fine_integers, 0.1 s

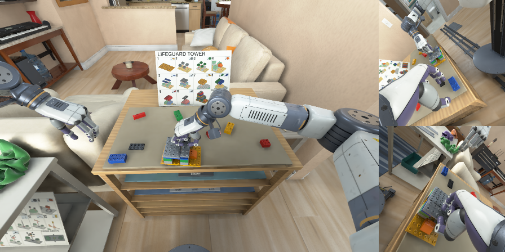R 467 13 77, 0 -1 -100, 6 100 -1, 8, tips 18 31 106, 18 62 109, 7 44 68, -10 42 60, -22 40 54. L 438 353 164, 0 0 -100, 0 100 0, 43, tips 15 -18 124, 24 -76 126, 7 -76 125, -10 -40 66, -21 -40 59. Base. Head 0 45. Camera 131 0 520, 71 0 -71, 0 -100 0
46697,1332,7675,-972,-31375,201,753,1761,3064,10648,1793,6215,10854,659,4419,6762,-1038,4169,6010,-2189,4036,5446,43801,35252,16385,-57,-31386,41,4281,1461,-1787,12443,2394,-7578,12569,666,-7559,12494,-998,-4050,6643,-2103,-3956,5947,0,0,0,12,7845

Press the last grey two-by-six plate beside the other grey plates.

46719,1376,7401,-956,-31387,188,369,1735,3223,10512,1875,5776,10659,658,4420,6752,-1055,4188,5997,-2156,4031,5431,43806,35279,16345,-54,-31384,45,4273,1467,-1727,12441,2454,-7628,12573,668,-7543,12489,-1004,-4014,6585,-2077,-3959,5929,6,-3,-4,6,7845
